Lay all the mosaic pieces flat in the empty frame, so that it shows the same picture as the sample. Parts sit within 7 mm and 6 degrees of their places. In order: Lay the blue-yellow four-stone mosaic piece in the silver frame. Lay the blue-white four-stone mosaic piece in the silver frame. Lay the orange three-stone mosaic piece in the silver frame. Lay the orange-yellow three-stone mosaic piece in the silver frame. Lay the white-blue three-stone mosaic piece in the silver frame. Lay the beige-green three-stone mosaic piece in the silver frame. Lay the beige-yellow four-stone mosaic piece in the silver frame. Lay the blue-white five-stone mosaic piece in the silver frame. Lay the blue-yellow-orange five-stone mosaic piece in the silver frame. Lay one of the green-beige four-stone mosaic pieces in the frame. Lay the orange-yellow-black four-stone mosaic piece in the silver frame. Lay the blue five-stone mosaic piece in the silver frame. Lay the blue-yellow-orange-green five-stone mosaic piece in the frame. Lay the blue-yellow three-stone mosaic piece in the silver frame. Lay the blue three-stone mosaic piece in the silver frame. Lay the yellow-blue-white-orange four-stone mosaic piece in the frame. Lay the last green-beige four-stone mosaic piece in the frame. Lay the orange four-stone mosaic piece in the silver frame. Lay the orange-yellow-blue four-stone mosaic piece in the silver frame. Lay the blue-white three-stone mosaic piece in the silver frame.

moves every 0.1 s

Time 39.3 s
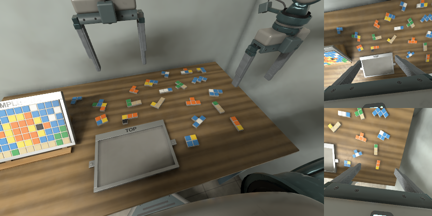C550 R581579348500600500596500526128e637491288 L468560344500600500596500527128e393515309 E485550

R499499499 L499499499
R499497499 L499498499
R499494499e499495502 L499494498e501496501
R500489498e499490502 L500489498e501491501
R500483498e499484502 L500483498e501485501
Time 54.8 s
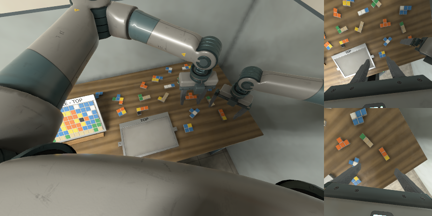C562 R580664335500600500586500449128e646572287 L531636329499600499600501507062e451555353 E509562

L512574480501494499500
L511574480501495499500
L511573482501494499500
L509571485500495499500
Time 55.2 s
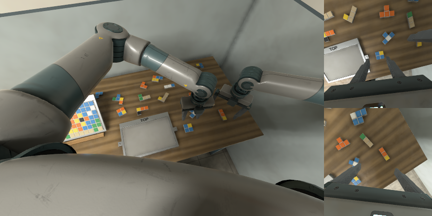C562 R580664335500600500586500449128e646572287 L536663322500600500599500515062e458574349 E509562

L506565489500495500500
L503550494
L501533497501497499500
L499516499
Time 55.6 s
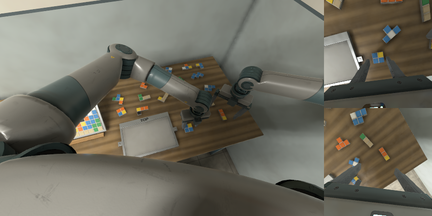C562 R580664335500600500586500449128e646572287 L537682319499600499598501519062e461587344 E509562

hold
hold
L499499499
hold
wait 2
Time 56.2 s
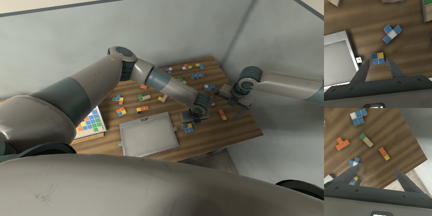C562 R580664335500600500586500449128e646572287 L537685319500600500598500520062e461588343 E509562

hold
L498498498
hold
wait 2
L499502500
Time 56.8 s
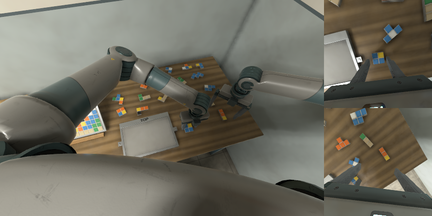C562 R580664335500600500586500449128e646572287 L537684319500600500598500520062e461588344 E509562

L500506501
L500510500500499500500
L499512500
L499511499
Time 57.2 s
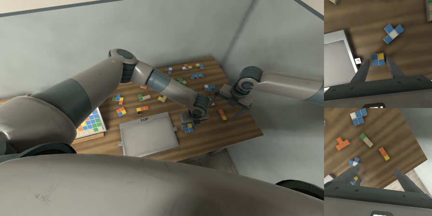C562 R580664335500600500586500449128e646572287 L537687319500600500598500521062e461590343 E509562

L499508499
L499504499
L499501499500500500460
L499500499500500500460
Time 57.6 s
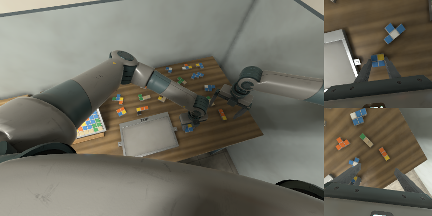C562 R580664335500600500586500449128e646572287 L537690320500600500598500521048e461592342 E509562

L499499499500500500460
L499499499500500500490
L499498499500500500490
L499494499500500500490
R499499499500500500460 L499488499500501500500
R499499499500500500460 L498479499500506500500
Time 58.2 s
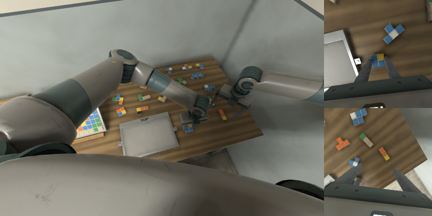C562 R580664335500600500586500449104e646572287 L537687319500600500598500520048e461591342 E509562

R499499499500500500460 L494472499500513500500
R499499499500500500473 L474468500500524500500
R497499499 L450469500500534500500
R490501502500501500500 L428477500500541500500e445462519
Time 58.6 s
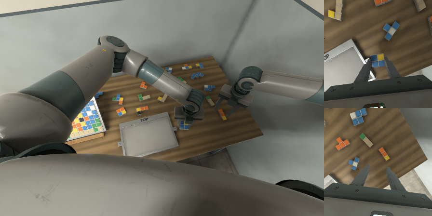C561 R580664335500600500586500449062e645572287 L527677320501600501599500489048e454581347 E509562

R479504506500503500500 L418486499500544500500e438464515
R463510512500506500500 L413494499499544501500e435466510
R451516516500509500500 L413498499499544501500
R442520519500511500500 L413500499500545501500e430474498
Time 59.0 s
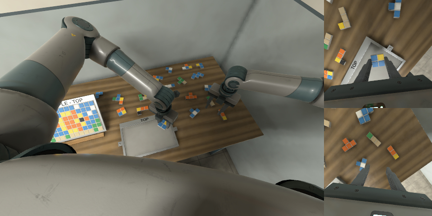C562 R567669339500600500581500442062e639577295 L497675320501600500579499439048e432569351 E509562

R440523520500512500500 L415503499500544501500e419492487
R447528517500511500500 L421508498500542501500e415508477
R458532513501510500500 L431514498500538501500e425513473
R474531507501508500500 L452517499501530501500e452508481
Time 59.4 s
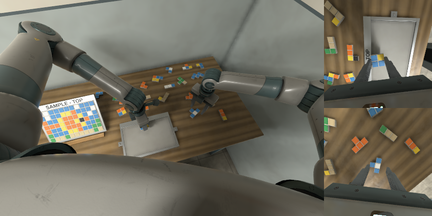C562 R550679345500600499573499431062e624587306 L471678319501600500539499408048e404569345 E509562

R488524503501505500500 L474517499501520501500
R498514501 L492512499501511501500
hold
L501501499500501500500
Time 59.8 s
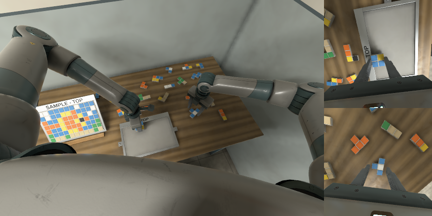C562 R548685346500600499571500429062e619591307 L466682319500600500526500404048e398571342 E509562

hold
L499499499
R499499499 L499499499
R500502499 L500500498500499500500
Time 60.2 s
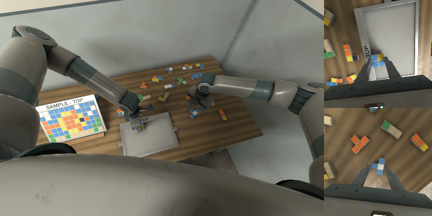C562 R548684346500600500571500429062e619591307 L466682319500600500527500404048e398571342 E509562

R500506499 L500501497
R500509499 L500504498500499500500
R500511500 L500507499
R500510500 L500509499
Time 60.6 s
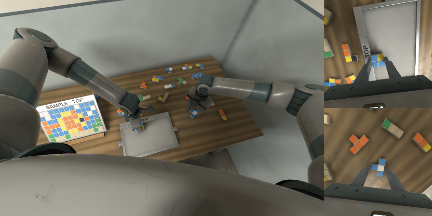C562 R548688346500600500571500429062e618593306 L466684319500600500528500404048e398572342 E509562

R500507499 L500509499
R500504499 L500506499
R500501499500501500460 L500503500500500500510
R500500499500501500460 L500500500500500500507
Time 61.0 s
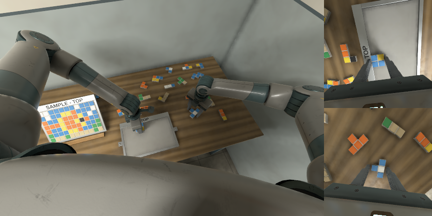C562 R548690346500600500570500429062e618594306 L466687319500600500528500404057e399574342 E509562

R500499499500500500460
Re499497503 L500499499
hold
R500499499500500500460
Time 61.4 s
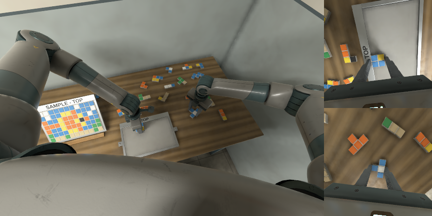C562 R548689346500600500571500429048e618593306 L466687319500600500528500404055e399573342 E509562

R500499499500500500490
R500499499500500500490
R500498499500500500490
R500494499 L500494499
R500488499 L500488499500498500500
R500484499500497500500 L500481500501492500500
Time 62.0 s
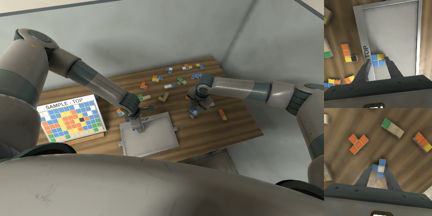C562 R548687346500600499571500429048e618592306 L466684319500600500529500404055e398572342 E509562

R499481498500493500500 L500477504500484500508
R493475496500488500500 L500476521500471500500
R486471493500483500500 L500479540500459500500
R476474489500479500500 L500485556500450500500
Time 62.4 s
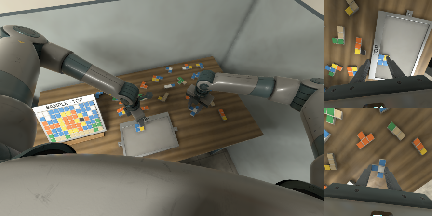C561 R546680345500600500579500439048e619588308 L466677326500600500557500418063e393569341 E509562

R467481485500477500500e483490517 L500490564500447500500e494493498
R461488482500477500500 L500494567500446500500e499497500
R459492481500477500500 L501496567500445500500e504500502
R458496480500478500500 L501498567501445500500e508505503
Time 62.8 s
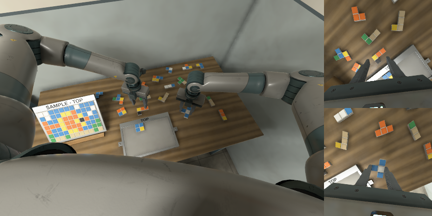C562 R532675338500600500594500467048e612586314 L467675352500600499598500479063e392567340 E509562

R458498480500478500500 L501499567501446500500e512505505
R458499480500477501500 L500500567501446500500
R459500480500477501500 L500500566501446500500
R459502481500477501500 L501502566501446500500
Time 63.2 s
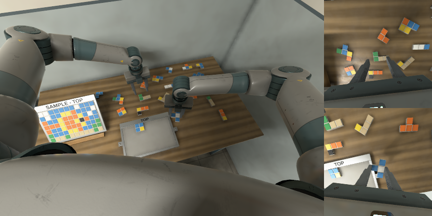C562 R516675332500600500600500495048e600587320 L466675376500600499589501545063e397570342 E509562

R460505481500478500500 L501505565501446500500
R466512484500479500500 L501512558501449500500
R474516487500481500500e471507506 L501519547501453500500
R484517491500485501500e481506503 L501522529502464500500
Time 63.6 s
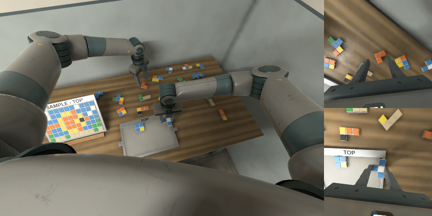C562 R505679326500600500598500520048e588590323 L467680396500600498546501589063e408575344 E509562

R492513495500490501500 L501520514502476501500
R498508497 L501512503502488501500
R500502498500498500500
L500500499
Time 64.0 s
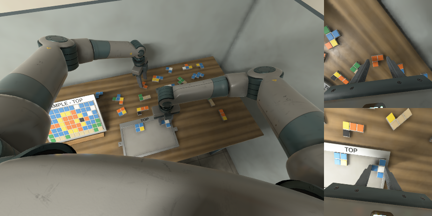C562 R504682326500600500596501526048e585591323 L467684398500600500532500595063e412579345 E509562

R500499499
hold
hold
hold
R502499499 L502498498
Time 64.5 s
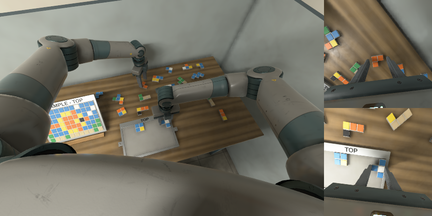C562 R503682326500600499596500527048e585591323 L467684399500600500532500595063e412579345 E509562

hold
R502499499
hold
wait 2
R501500498500499500500 L500502498
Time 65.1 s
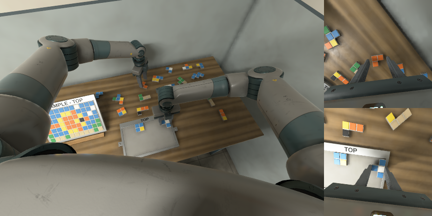C562 R504682326500600499596500527048e585591323 L467684398500600500532500595063e412579345 E509562

R501501498 L500505497500499500500
R501504498 L500509497
R501507498 L500511498
R501508499 L500510498
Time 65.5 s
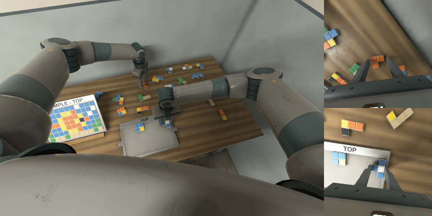C562 R504684326500600499596500527048e585592323 L466688398500600500531500595063e413581344 E509562

R501508499 L501508498
R501505500
R501503499501500500510 L501501499500500500460
R501500499501500500507 L500499499500500500460
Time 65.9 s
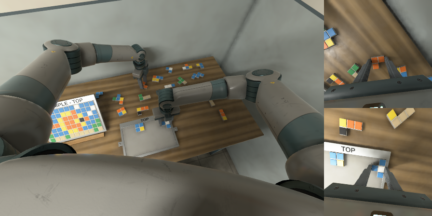C562 R504686326500600500596500527050e585593322 L467690398500600500531500595051e414582344 E509562

L500498499500500500460
L500498499500500500490
L501498499500500500490
R501494499 L501493499500500500490
R501488499500498500500 L501488498
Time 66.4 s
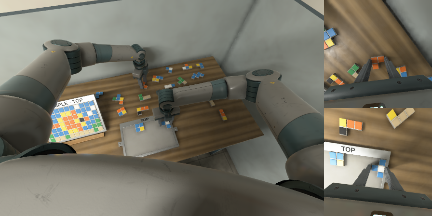C562 R504686326500600500596500527055e585593322 L467689398500600500531500595048e414582344 E509562

R502481499500493500500 L500481498500502500500
R507476500500484500483 L501478495500505500500
R523472503500472500500e521466508 L502473485500509500500
R542471505500460500500e536457505 L503470472500513500500
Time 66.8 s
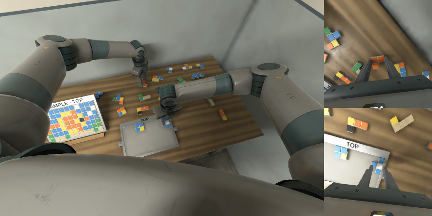C562 R507678326500600500590500544038e588587324 L467682396500600500536500593048e410578344 E509562

R557473508500453500500e549452499 L505474457500515500500
R565477508499449500500e554452493 L506482447500516500500
R568480508499448500500 L506489442499517500500
R569482508500447500500 L506493440499517500500e484494495
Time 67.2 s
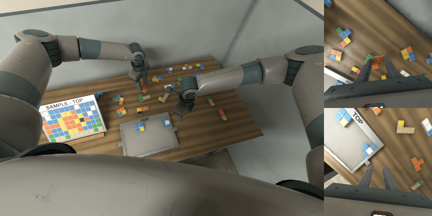C562 R528670330500600500549500587038e606570323 L469675380500600501553499585048e400573342 E509562

R569484509500447500500 L506496440499517500500e488496496
R569484509500447500500 L506496440499517500500
R568485509500448500500 L506498441499516500500
R567486509500449500500 L505498442499516500500
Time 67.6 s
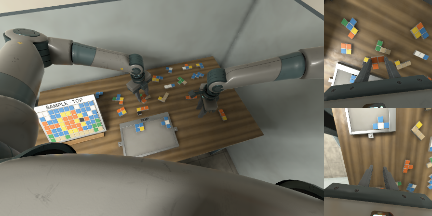C562 R553664333499600500486500599038e625556314 L471674359500600501570499571048e395571341 E509562

R566488509500450499500e536469471 L505499443499516500500
R564489509500451499500e532472471 L506499444500515500500e500504499
R562492508500452500500e528478471 L505500446500515500500
R561495508500453500500e526484471 L505500447500515500500
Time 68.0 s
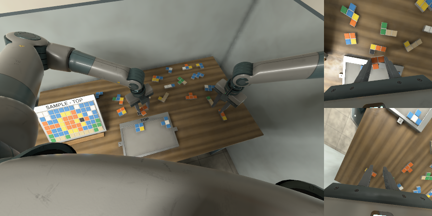C562 R576661337500600500432500573038e638546303 L473674340500600501582499557048e394573340 E509562

R555506507501453500500e522500474 L505501446499515501500
R541525506501451500500e518527477 L505502444499515501500e508508503
R527543502500450499500e510548484 L505507446499515500500e514517500
R514555500500451499500e499551496 L505514453500515500500
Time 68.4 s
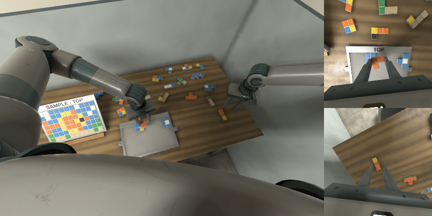C561 R592668340500600500403500523038e645552294 L474675321500600500592500540048e398578340 E509562

R505552500501458500500 L503519464500513500500
R499539500501469500500 L501518479500510500500
R498523499501481500500 L499514489499506500500
R498511498
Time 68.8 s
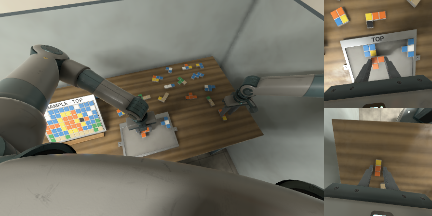C562 R593683340500600499401500483038e642562295 L475681311500600500596500528048e401584339 E509562

R499503499
hold
hold
hold
hold
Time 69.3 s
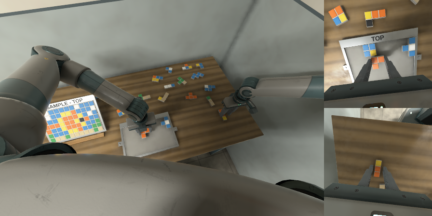C562 R593685340500600500402500478038e642563295 L475682311500600499596500527048e402585339 E509562

R498499499
L499500500
R498498499
hold
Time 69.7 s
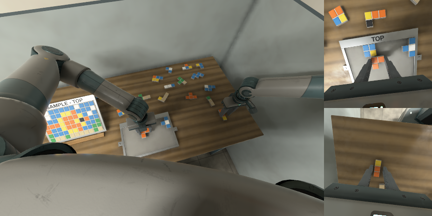C562 R593684340500600500402500479038e642563296 L475682311500600500596500527048e401585339 E509562

hold
hold
R499502500500499500500 L499500498
R500506501 L498502497
R500510501 L498505497
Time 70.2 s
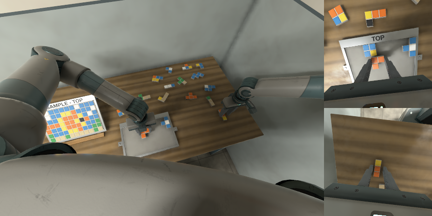C561 R593686340500600500403500478038e642563296 L475683311500600499596500527048e401585339 E509562

R500511501 L499508498
R499510500 L500509499
R499507500 L500509499
L500506499
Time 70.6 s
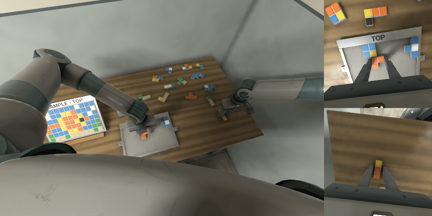C562 R593689341500600500403500478038e641566297 L475686310500600499596500527048e402587338 E509562

R499501499500500500462 L499503499501499500510
L499500500501499500507
hold
hold
R499498499
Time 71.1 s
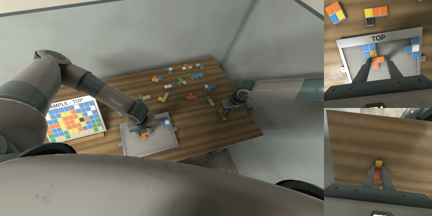C561 R593690341500600500403500478022e641566297 L475687311500600500596500528055e402588338 E509562

R499494499 L500494499
R499489499 L500488499
R499490499 L500481501500496500500
L502476506500490500483
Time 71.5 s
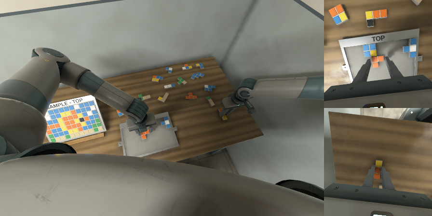C562 R593687340500600500403500478022e641565296 L475682311500600500595500530055e401586339 E509562

R500497499 L510476524500482500500
R500496500 L519479545500475500500e506484509
R499489499 L526485560500470500500e513485511
R494479498 L530490567500467500500e518490511
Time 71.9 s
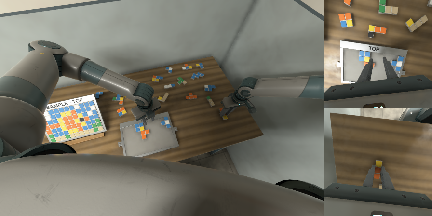C562 R593685340500600500403500478022e642564296 L482676327499600500581501558038e403581341 E509562

R477472491 L531494569500466499500e523495510
R458470484500499500500 L531496570500467499500
R440476478 L530498570501467499500
R431483475e473501530 L530499571501467500500
